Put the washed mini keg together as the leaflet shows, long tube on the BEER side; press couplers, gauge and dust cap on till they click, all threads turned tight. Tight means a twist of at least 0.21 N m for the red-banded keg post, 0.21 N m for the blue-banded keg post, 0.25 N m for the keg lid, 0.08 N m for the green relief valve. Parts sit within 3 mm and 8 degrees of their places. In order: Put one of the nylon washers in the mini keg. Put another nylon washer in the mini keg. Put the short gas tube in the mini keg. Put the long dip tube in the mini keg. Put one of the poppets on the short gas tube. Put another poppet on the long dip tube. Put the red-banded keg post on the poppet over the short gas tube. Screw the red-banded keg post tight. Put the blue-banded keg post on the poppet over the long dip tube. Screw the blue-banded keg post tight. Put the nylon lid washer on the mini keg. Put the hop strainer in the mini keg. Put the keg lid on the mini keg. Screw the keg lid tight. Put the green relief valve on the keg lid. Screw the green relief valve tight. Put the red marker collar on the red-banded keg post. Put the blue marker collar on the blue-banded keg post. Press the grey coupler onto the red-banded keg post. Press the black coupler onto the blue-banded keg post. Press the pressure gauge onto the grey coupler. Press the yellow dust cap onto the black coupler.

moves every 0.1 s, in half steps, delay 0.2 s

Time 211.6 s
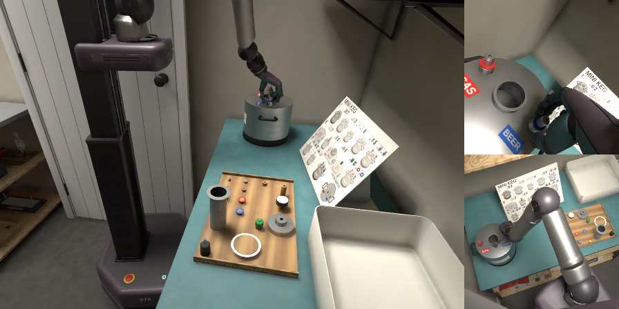C531 R543598536500600500599500516029t515522624i524566625m506564626r490541566l479539559e499466496

Rt501515497i499494499m500493498l501500497
Rt501511497r500500497
R500498500500512500500t501512497i499493498m499492497r500500497l501501497
R500498500500526500500
R500498500500560500500r500500497l500500498
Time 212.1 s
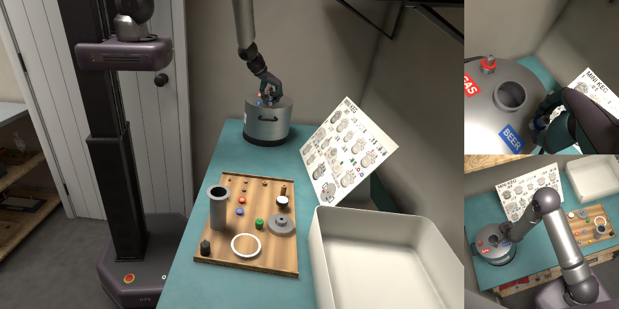C531 R543598536500600500599500516022t515528624i523566625m507564625r490541563l479539557e499466495

R502498499501596497500r500500497l500500498
R502498499499624498500
R501498497499638498500m500494498r500501497l500501498e508536572
R499498498498644501500
R497498499498646501500t504515496i500497499e521562539
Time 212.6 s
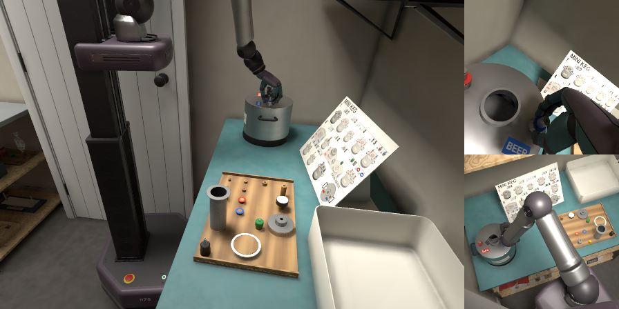C531 R543598536501600501596500473022t514526624i523564625m506563625r490540559l479540553e499467506

R497498499499646503500t505515497r499501499l500501499
R497498499499644503500e525574519
R497498499501644502500
R497498499500642500500t504512497m500495498r500501499e525578501
R499498498500604500500t501505499i500498500m500497499
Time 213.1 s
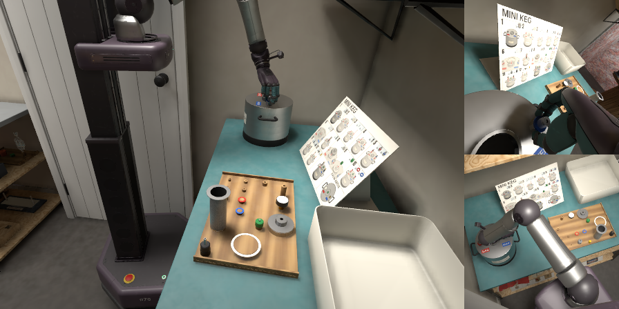C531 R543598536501600500531500405022t513527624i523564624m506563625r490542557l478541551e502478514

R499498498498554501500t499499500i499500500m500500499r500499500
R499498498500484500500t499496500i500502500m500502500r500499501
R499498498500426500500t500495500i500504500m500503500e488464503
R499498498500388500500i500503500
R498498496500368500500t500499500i500501500m500502500e479436494
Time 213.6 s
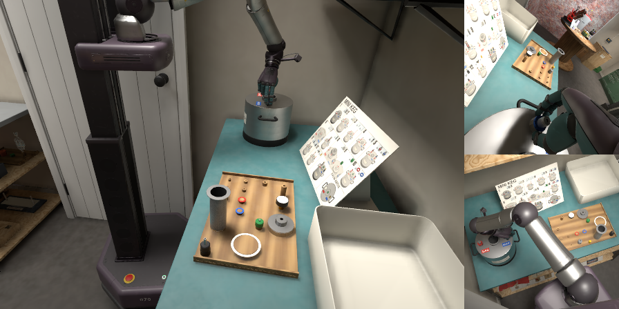C531 R543598536500600499473500404025t512525624i523566625m506566625r490541556l478541551e505487515

R496498497500362500500t501500500i500501500m500503500r500500502l500499501
R496498497500360500500t502500500i500501500r500500504l501497503e477432480
R496498500500360500500t502500500i500502500r500499503l500498505
R496498500500362500500r500499506e482446462
R495498498500362500500l500500502
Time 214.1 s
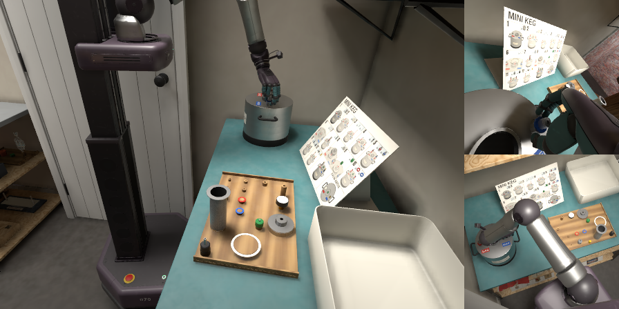C531 R543598536501600500554500416032t513523624i524569625m506570625r490541559l478540552e501475513

R494498496500364500500t500503501i500498501m501496500r500500505l501500504
R491498495501384502500t500504501i500497501m501495500
R491500495501412502500t501500500i500496500m500495500
R494500496502448499500t500499500i500494500m500494500
R498500496502474499500i500494500m500497500
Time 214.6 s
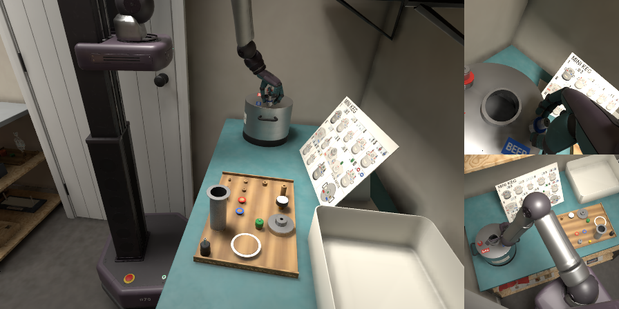C531 R543598537500600500600500493030t515524625i524569626m507567626r490540566l479539559e499466504

Ri500494500m500500499
Rt500505499i500498499m500498499
Rt501510498i499496498m500495498r500500498l500501498
Rt501515496i499494497m500493497r500500497l501500497
R497498499500506500500t501514496i499492497m499492497l501500497
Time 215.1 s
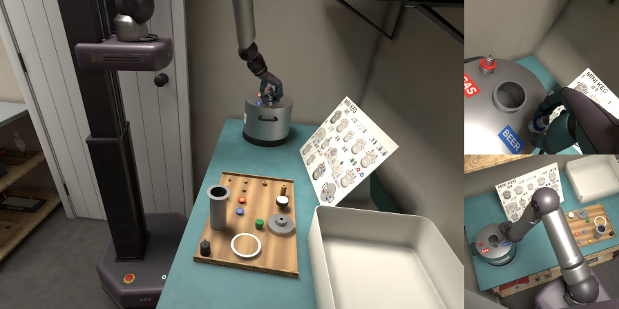C531 R543598536500600500599500516026t515523625i524564626m506565625r490540566l479539559e499466496

R497498499500518500500t501513497r500500497l501500497
R498498501500542500500t501509498i499494498m500494498r500500497
R500498500500576500500i499493498m500494498l500500498
R502498499500608500500t502512497m500493498r500500497l500500498
R500498500499630498500t502514497l500500498
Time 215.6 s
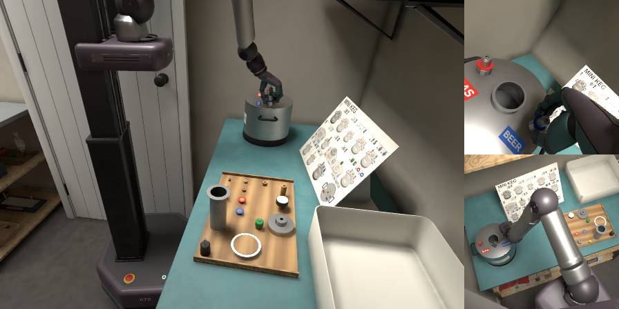C531 R543598536500600500600500508022t514527624i524564625m506563625r490540562l479539555e499466499

R499498498499640498500t503514497r500501497l500501498
R497498499500644500500r500501497e517552548
R497498499500644500500t505516496i499496499l500501499
R497498499499646503500e526572521
R497498499499646503500t506516496r499501499l500501499
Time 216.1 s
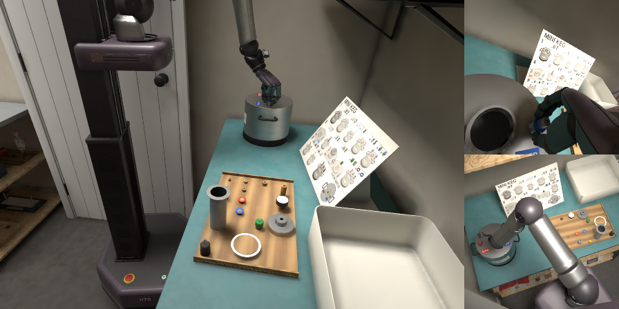C531 R543598536501600501574499433022t512525624i524562624m506562625r490541558l479540552e499471513

R497498499501646502500e529582504
R498498501500630500500t504510498i499497499m500496498r500501499
Rt500502500i500499500m500499500r501500500
R500498500501528502500t499498500i500501500m500501500r501499501l500499501
R499498498501460502500t499495500i500503500m500502500e496484500
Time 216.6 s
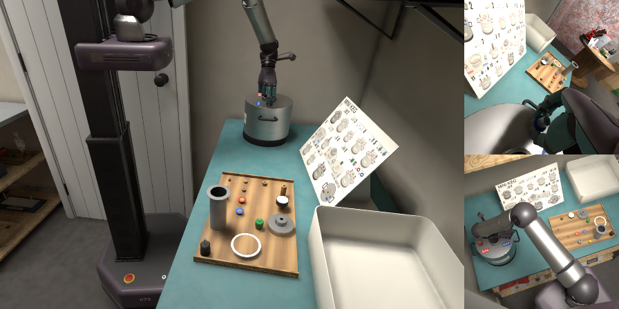C531 R543598536501600500486500401022t513527624i524563625m506563625r490542556l478541551e504484516

R499498498500410500500t500494500i500504500m500504500
R497498499500378500500t500496500e479438499
R497496499500364500500t500499500
R496496497500362500500t501501500i500503500m500503499r499500503l500500503e475430485
R496496497500360500500t502502500r499499504
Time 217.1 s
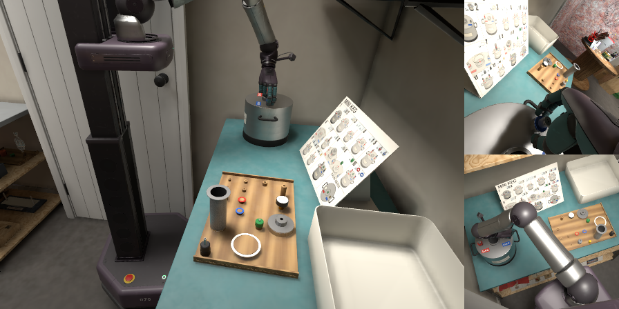C531 R543599536500600500507500400031t512521624i524567625m506568626r491541557l478540552e503482516

R496498497500360500500i500503500m500502500r500498504e477440471
R496498500500362500500t502501500r500500505l501498503
R495500498500364500500l501498503
R492500497501372502500i500495500m500495500r500501504l501499504e503480411
R491500495501396502500i499495500
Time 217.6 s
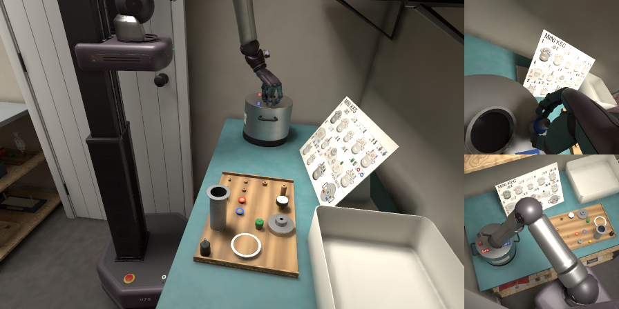C531 R544598536501600500586499448034t514522624i524570625m506571625r490539562l478540555e498469512

R493498495503426501500t500500501m500495500
R496498497502458499500i500495500m500495500
Ri501500500m500495500
Ri500501500m500497500
Rt501507499i499498500m500498499r500500499
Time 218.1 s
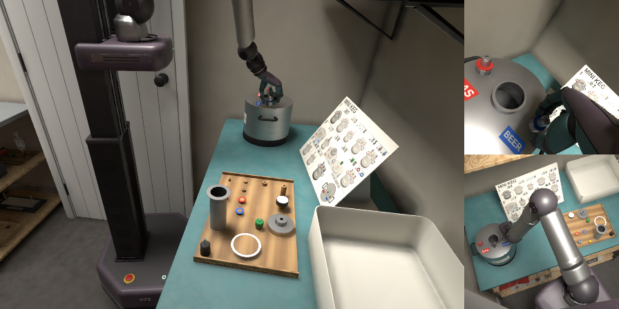C531 R543598536500600500599500513029t515522625i524566626m506565626r490540566l479539559e499466498

Rt501512498i499495499m500496498r500500497l500501498
Rt501516496i499492498m500493497l501500497
Rt501511497i499494498m500494497r500500497l501500497
R499498498502512499500t501512497i499493498m500492497r500500497l501500497
R499498498502528499500t501511497
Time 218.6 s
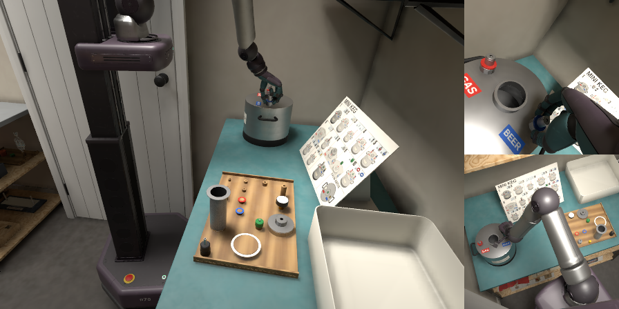C531 R543598536500600500599500516022t515527624i524565625m506564626r490540564l479539558e499466497

R499498498502564499500r500500497l500500498
R501498497500600500500t501512497i499493498r500500497l500500498
R501498497500626500500t502515496i499493498l500500498
R499498498498640501500r500501497l500501498
R497498499498644501500
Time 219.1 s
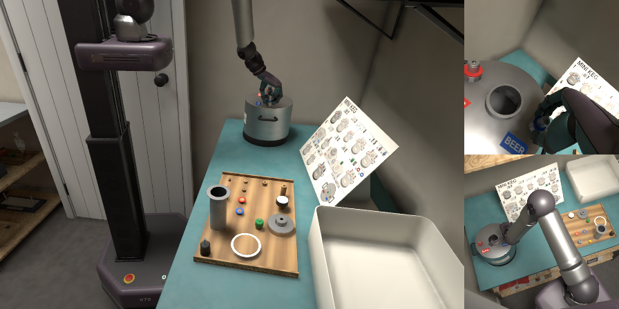C531 R543599536500600501599500489022t515527624i524563625m506563625r491540560l479539554e499467503

R497498499498644501500i499495499l500501499e519560544
R497498499498644501500t504516496r499501499l500501499
R497498499498644501500e527576518
R497498499501644502500
R498498501501640502500t503513497i499496499m500494498r500501499l500501500
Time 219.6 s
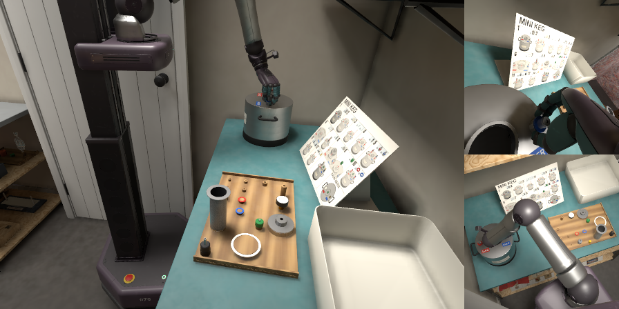C531 R543599536501600500548500412021t513526624i524562625m506562625r490541557l479541552e501475515

R500498500501600502500t501505499i500498499m500498499e518558496
R500498500500548500500t499499500i500501500m500501500r500499500l500499500
R499498498500478500500t500496500i500502500m500502500r500499501l500499500
R499498498500422500500t500494500i500504500m500504500e487460502
R499498498500384500500t501494500i500507500m500507500r500499504l500500502
